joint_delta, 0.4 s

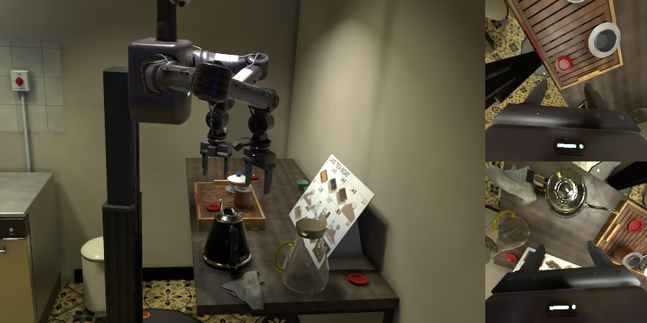R joints 101 56 -114 120 -74 -2 113, 393 -222 1094, 0 0 -100, -63 77 -1, 85. L joints 91 4 -112 123 -71 -11 97, 239 -5 1049, 0 -1 -100, 94 -35 1, 73. Torso joints 929. Base. Camera 357 -1653 1640, -1 95 -31, 100 3 6

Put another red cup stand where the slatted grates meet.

R500498500499499500501500 L500500500499500501499500 B533429527
